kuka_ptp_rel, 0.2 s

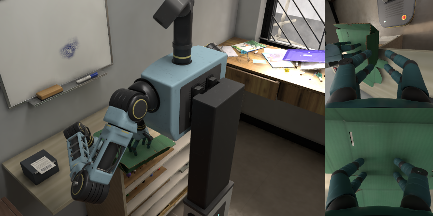R joints 30 24 -78 101 -149 84 170, 325 -39 869, 6 0 -100, 11 99 0, 63, tips 19 -39 131, 19 40 132, -19 42 132, -19 -38 132. L joints -9 44 -16 119 -114 81 111, 323 174 958, -6 -50 -87, 11 86 -50, 26, tips 19 20 131, 19 -23 132, -19 -19 131, -19 20 131. Torso joints 872. Base. Camera -519 763 1865, 55 -63 -55, -76 -65 0

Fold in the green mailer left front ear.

R: PTP_REL {A1 -0.06, A2 0.11, A3 0.05, A4 0.42, A5 -0.09, A6 0.26, A7 0.14}
R: GRIP(64.0)
R: SET_thumb({thumb_x -0.2, thumb_y -1.1, thumb_z 0.2})
R: SET_middle({middle_x 0.0, middle_y -1.7, middle_z 0.2})
R: SET_ring({ring_x 0.0, ring_y -2.1, ring_z -0.6})
L: PTP_REL {A1 0.24, A2 0.17, A3 -0.30, A4 0.32, A5 -0.42, A6 0.34, A7 0.38}
L: GRIP(25.0)
L: SET_index({index_x 0.0, index_y 1.2, index_z -0.6})
